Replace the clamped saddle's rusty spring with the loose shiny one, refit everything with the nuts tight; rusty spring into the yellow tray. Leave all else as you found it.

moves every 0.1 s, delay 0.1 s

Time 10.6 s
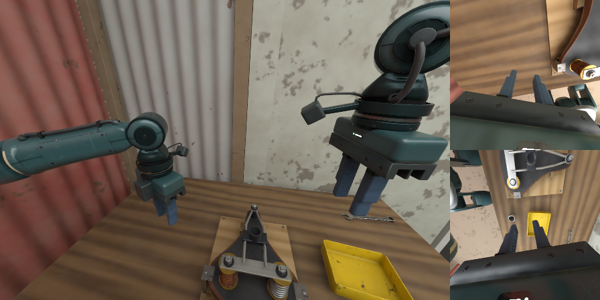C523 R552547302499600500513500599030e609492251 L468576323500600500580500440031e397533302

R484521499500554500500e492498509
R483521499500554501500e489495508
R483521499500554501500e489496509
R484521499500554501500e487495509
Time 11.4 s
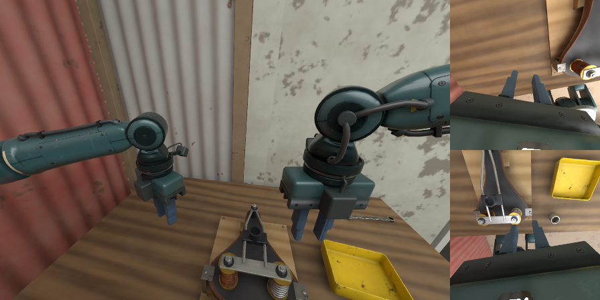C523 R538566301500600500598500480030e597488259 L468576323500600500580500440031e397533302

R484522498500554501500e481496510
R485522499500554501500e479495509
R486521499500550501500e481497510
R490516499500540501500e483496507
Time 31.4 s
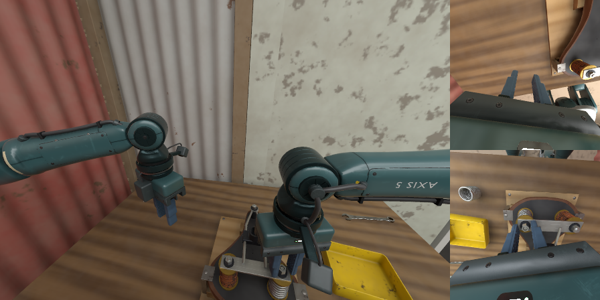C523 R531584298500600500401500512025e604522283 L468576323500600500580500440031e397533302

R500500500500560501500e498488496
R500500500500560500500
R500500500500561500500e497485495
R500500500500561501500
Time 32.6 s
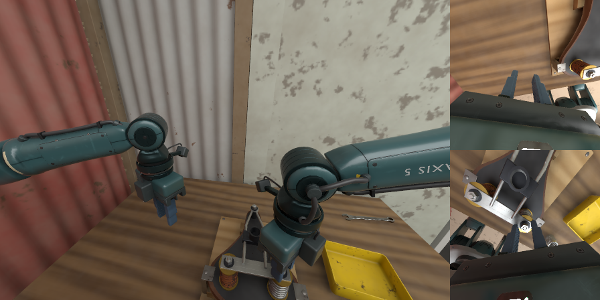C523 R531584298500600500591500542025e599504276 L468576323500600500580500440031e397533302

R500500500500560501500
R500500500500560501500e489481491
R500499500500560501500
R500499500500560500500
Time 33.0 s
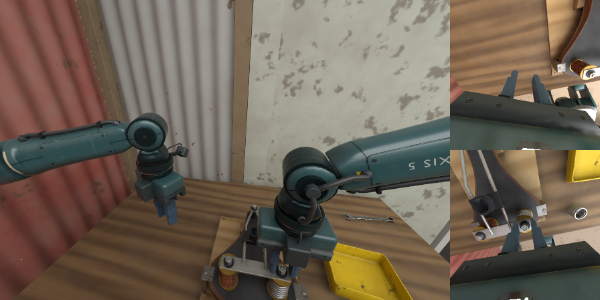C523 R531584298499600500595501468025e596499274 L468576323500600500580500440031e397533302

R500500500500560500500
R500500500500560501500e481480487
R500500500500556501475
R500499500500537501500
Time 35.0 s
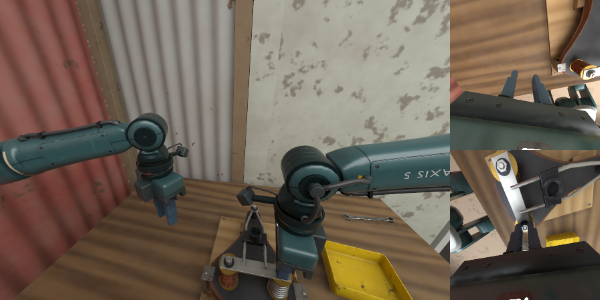C523 R531583298499600500506500600012e603513280 L468576323500600500580500440031e397533302

R501501500501439498500
R501501500501440499500e502512504
R501501500500439499500
R501501500500438499500
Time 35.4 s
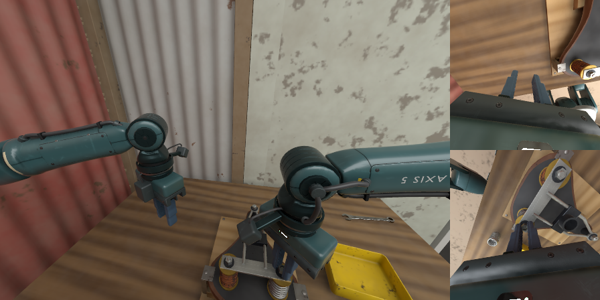C523 R531583298499600500435499576012e604517281 L468576323500600500580500440031e397533302

R501501500500439499500e501512504
R501501500500439499500
R501501500500440499500
R501501500500440499500e500510504
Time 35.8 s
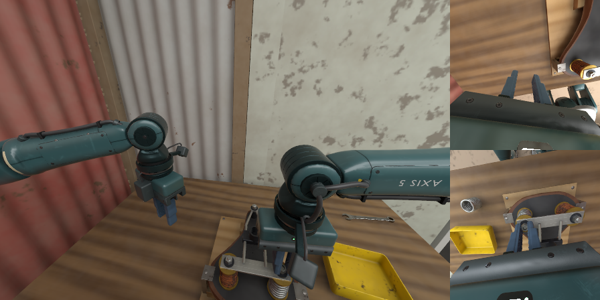C523 R531583298499600500400499499012e605522283 L468576323500600500580500440031e397533302

R500501500500443499500
R500502500500463499500
R500502500500485499500
hold
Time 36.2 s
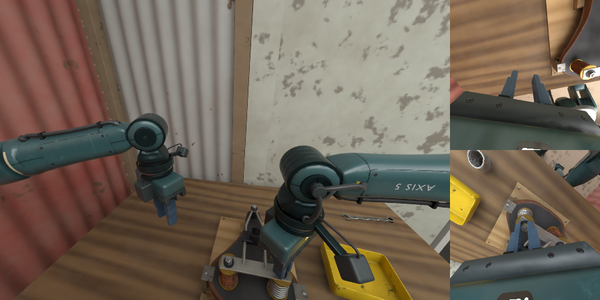C523 R531583298499600500421499438012e605527284 L468576323500600500580500440031e397533302

hold
R500500500500500500500
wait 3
R500501500500502500513
R500501500500507500500
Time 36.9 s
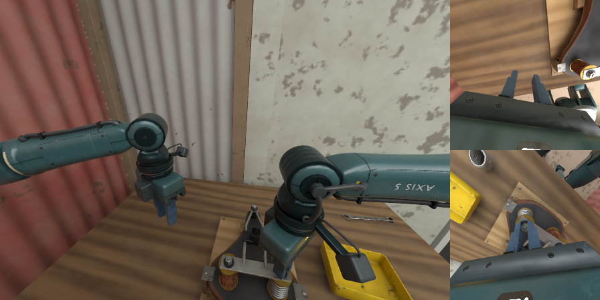C523 R531583298500600500421500439015e605527284 L468576323500600500580500440031e397533302

R500501500500527500500
R500500500500547500500
R500500500500558500500e499488497
R500500500500560501500
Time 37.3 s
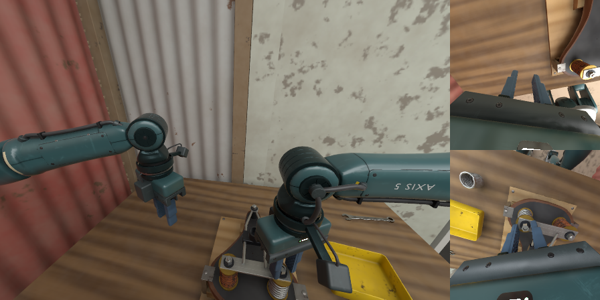C523 R531584298500600500400500491025e605524284 L468576323500600500580500440031e397533302

R500500500500560501500
R500500500500561501500e498488496
R500500500500560500500
R500500500500560501500
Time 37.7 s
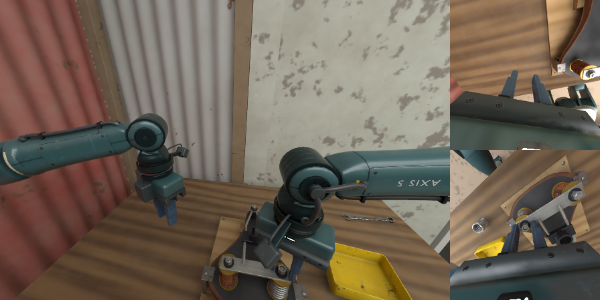C523 R531584298500600500421500562025e604521283 L468577323500600500580500440031e397533302

R500500500500560501500e497486495
R500500500500560501500
R500499500500560500500
R500500500500561500500e495484494
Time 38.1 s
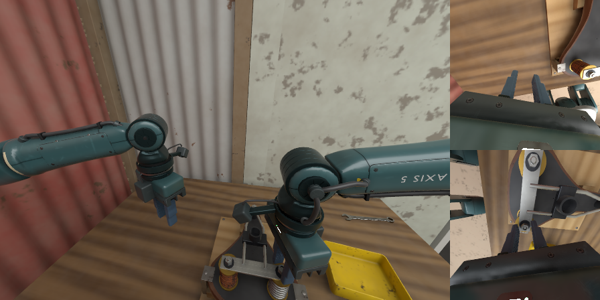C523 R531584298500600500505500600025e603514281 L468577323500600500580500440031e397534302

R500500500500561501500
R499499500500560501500
R500499500500560501500
R500500500500560500500e492482493
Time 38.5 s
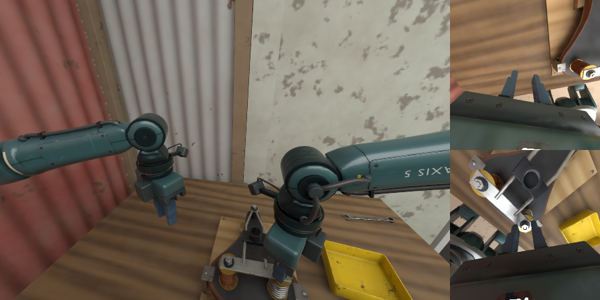C523 R531583298500600500580500561025e601508278 L468576323500600500580500440031e397533302

R500500500500560500500
R500500500500560501500
R500500500500561501500e491482491
R500500500500560501500
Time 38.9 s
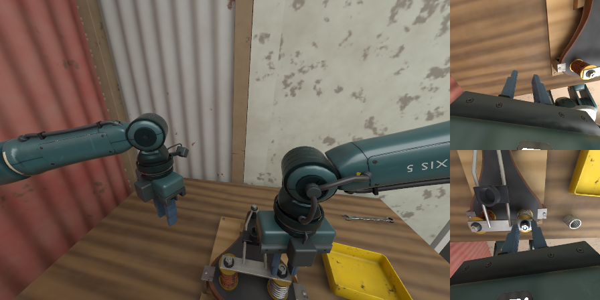C523 R531584298499600500598500479025e597501275 L468576323500600500580500440031e397533302

R500499500500560500500
R500499500500560501500
R500500500500560501500e483479488
R500500500500557501475
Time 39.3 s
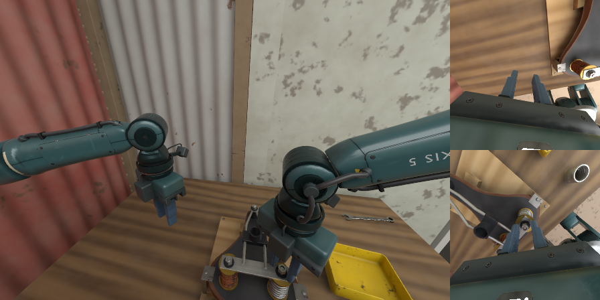C523 R531584298499600500548500412025e592493270 L468576323500600500580500440031e397533302

R500500500500539500500
R500500500500513500500
R500500500500480500500
R500500500500454500500
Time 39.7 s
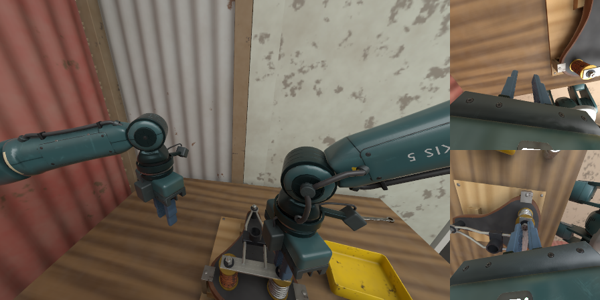C523 R531584298500600500526500403013e589490269 L468576323500600500580500440031e397533302

R500500500500441499500
R500500500500439499500
R500500500500439499500
R500500500500439499500
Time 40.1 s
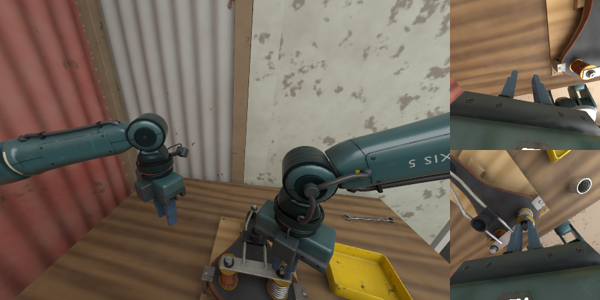C523 R531583298500600500590500457012e596499274 L468576323500600500580500440031e397533302

R500500500500439499500e509516508
R500500500500439499500
R500500500500439499500
R500501500500440499500
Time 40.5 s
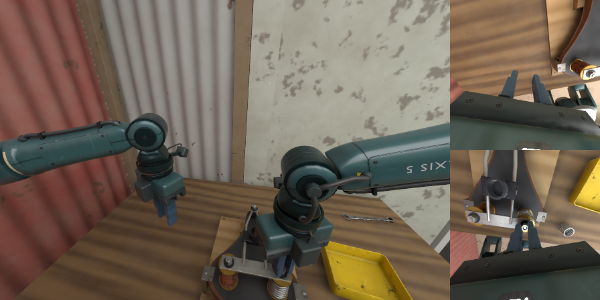C523 R531583298500600500591500541012e600506277 L468576323500600500580500440031e397533302

R500501500500439499500e505515507
R501501500500439499500
R501501500500438499500
R501501500500439499500e504514505
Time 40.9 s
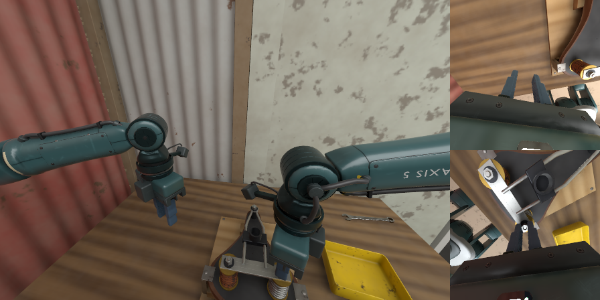C523 R531583298500600500527500596012e603513280 L468577323500600500580500440031e397533302

R501501500500439499500
R501501500500440499500
R501501500500439499500e502513505
R501501500500439499500
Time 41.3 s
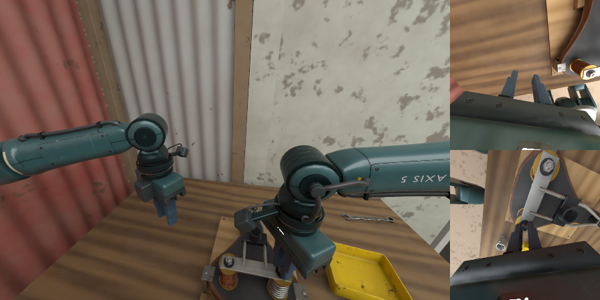C523 R531583298499600500444500583012e604519282 L468576323500600500580500440031e397533302

R501501500500439499500
R501501500500439499500e501511504
R501501500500439499500
R501501500500439499500
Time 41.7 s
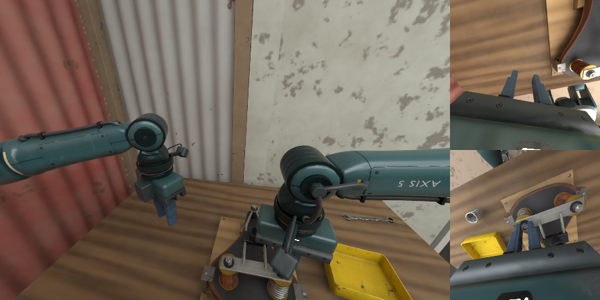C523 R531583298499600500401499511012e605524283 L468577323500600500580500440031e397534302

R501499500500438499500e500509503
R500499500500442499500
R500499500500463499500
hold
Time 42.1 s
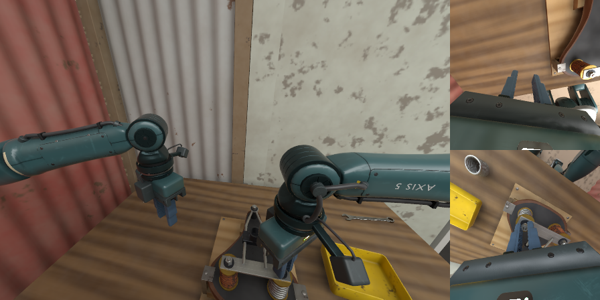C523 R531583298500600500418500442012e605527284 L468577323500600500580500440031e397534302

hold
hold
R501492501
R504486505500502500500
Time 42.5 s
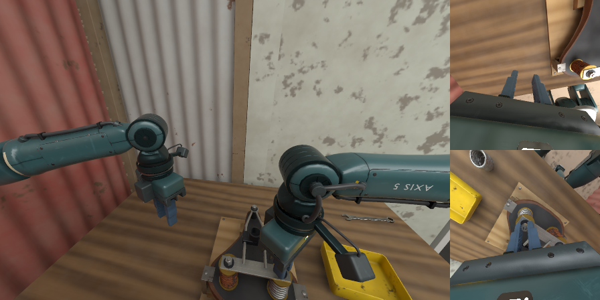C523 R531582298500600500421500439012e605527285 L468577323500600500580500440031e397534302

R515485517501507500500
R526488529500512500500
R535493539500514500500
R539498543500515500500e513503489
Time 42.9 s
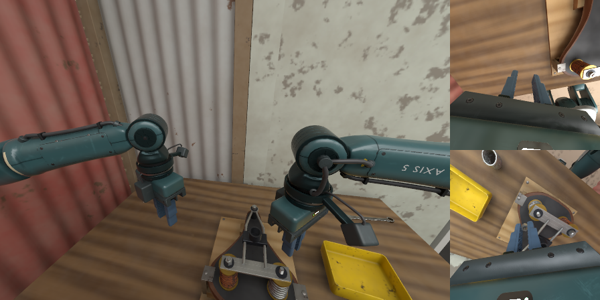C523 R540577308500600500413500450012e610527281 L468577323500600500580500440031e397534302

R540503545500516500500e511504491
R539507544501516500500
R537518542501516499500
R534529538500516499500
